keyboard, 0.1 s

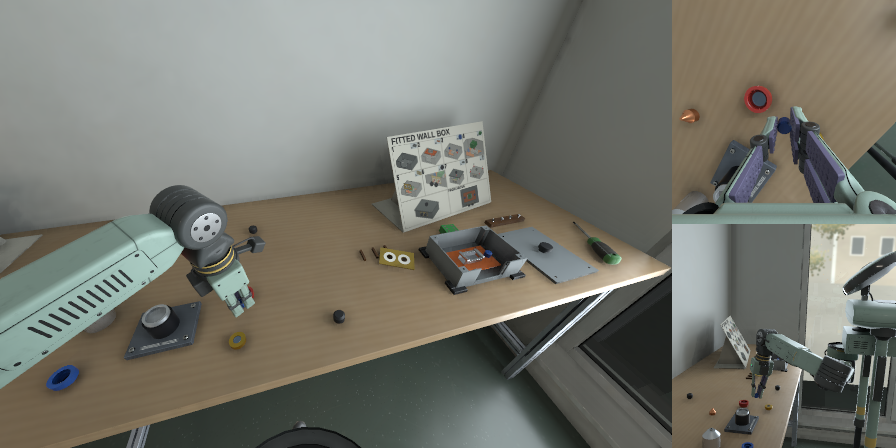R -202 427 295, -3 99 16, 70 13 -70, 16. Base. Head -16 37. Camera 491, 0 61 79, 100 0 0

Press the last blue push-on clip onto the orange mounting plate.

> d23 r3 w7 i2 x16
